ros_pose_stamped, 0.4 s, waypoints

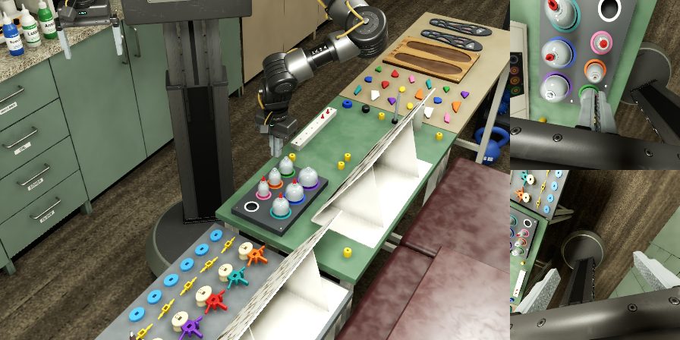R 365 -231 492, 0 0 -100, 0 -100 0, 110. L 358 210 131, 0 0 -100, -67 -74 0, 4. Base. Camera 1623 23 1125, -77 8 -64, 12 99 -2
right_pose: {position: {x: 0.3648, y: -0.2307, z: 0.4915}, orientation: {x: -1.000, y: 0.000, z: 0.000, w: 0.000}}
right_gripper: {position: 0.1100}
left_pose: {position: {x: 0.3584, y: 0.2105, z: 0.1315}, orientation: {x: -0.934, y: 0.357, z: 0.001, w: 0.001}}
left_gripper: {position: 0.0038}
base: {forward: 0.0000, left: 0.0000, turn_left: 0.000}

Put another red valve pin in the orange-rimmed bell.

right_pose: {position: {x: 0.3643, y: -0.2300, z: 0.4918}, orientation: {x: -1.000, y: 0.000, z: 0.000, w: 0.000}}
left_pose: {position: {x: 0.3725, y: 0.2014, z: 0.1249}, orientation: {x: -0.934, y: 0.358, z: 0.002, w: 0.000}}
left_gripper: {position: 0.0000}
base: {forward: 0.0000, left: 0.0001, turn_left: 0.000}
